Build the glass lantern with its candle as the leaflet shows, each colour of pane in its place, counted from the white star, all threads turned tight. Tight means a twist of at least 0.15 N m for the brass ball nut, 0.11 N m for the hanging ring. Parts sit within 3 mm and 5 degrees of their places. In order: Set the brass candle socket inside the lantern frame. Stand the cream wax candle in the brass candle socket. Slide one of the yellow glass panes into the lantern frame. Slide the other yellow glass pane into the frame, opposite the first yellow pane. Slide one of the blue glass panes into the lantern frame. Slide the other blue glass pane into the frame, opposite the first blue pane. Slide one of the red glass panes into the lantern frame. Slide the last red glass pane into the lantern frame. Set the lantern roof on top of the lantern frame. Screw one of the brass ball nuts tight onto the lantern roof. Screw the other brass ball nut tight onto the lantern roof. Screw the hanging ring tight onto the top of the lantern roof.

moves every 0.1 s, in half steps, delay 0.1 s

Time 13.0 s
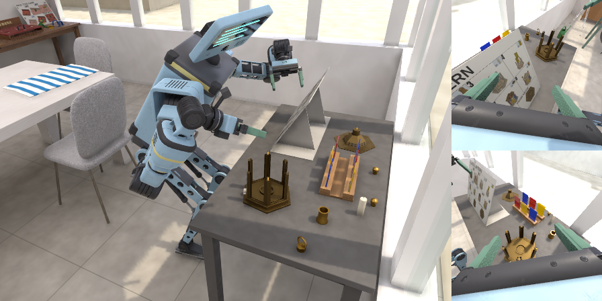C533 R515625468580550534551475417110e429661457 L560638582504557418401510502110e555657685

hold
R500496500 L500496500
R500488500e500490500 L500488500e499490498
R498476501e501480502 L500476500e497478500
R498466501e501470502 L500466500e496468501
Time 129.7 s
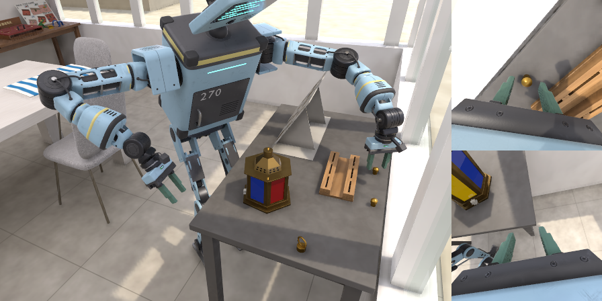C533 R453678456554581478462500408050e361593490 L637696508499600501400499493050e614611574

L501516501
hold
hold
L500500500499500501460
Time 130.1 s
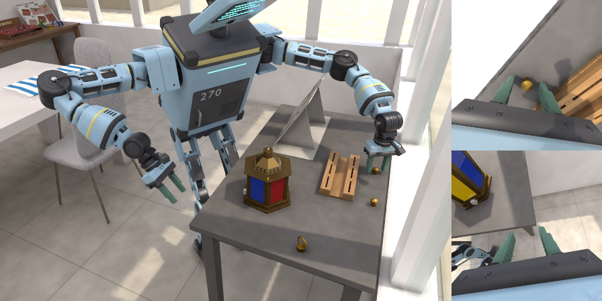C533 R453678456554581478462500408050e361593490 L637698508499600501400499493050e614612574

L500500500
hold
hold
hold
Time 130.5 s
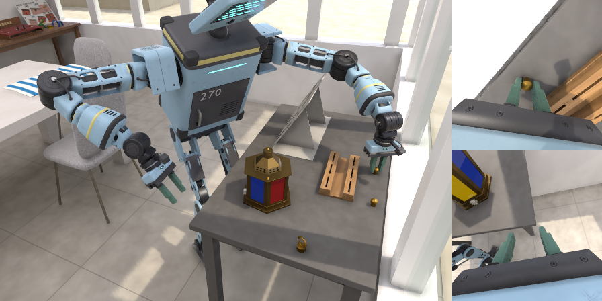C533 R453678456554581478462500408050e361593490 L637698508499600500400499493022e614613574

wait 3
L497472500500498500500
L487444498500496500500
L455436495500486500500
L418448494501476499500
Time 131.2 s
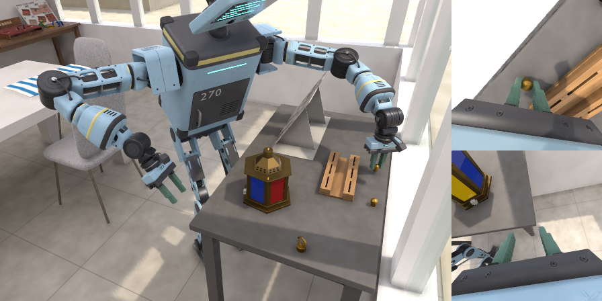C533 R453678456554581478462500408050e361593490 L635691507499600500400499490022e616607577

L401454493501470499500e505462512
L397456491501468501500e501464501
L394456491500468503500
L394456491501468501500
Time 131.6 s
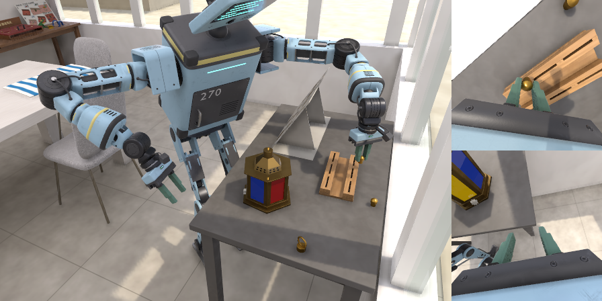C533 R453678456554581478462500408050e361593490 L614681506500600501405500469022e616600579

L396454490500468500500
L394456491500468500500
L394458491501468501500e487474468
L394460491501466501500e483474461
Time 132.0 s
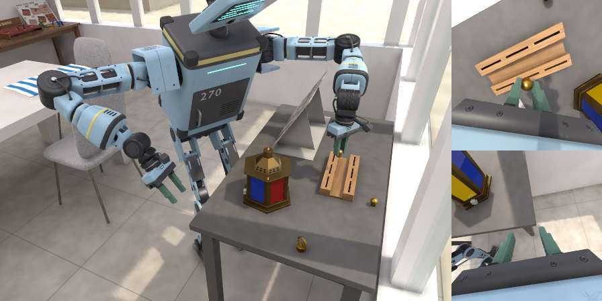C533 R453678456554581478462500408050e361593490 L592671505500600500415500448022e615595574

L393462490500466500500e479472457
L393464490500468500500e475474452
L390468490501468501500e470476446
L390468490500468503500
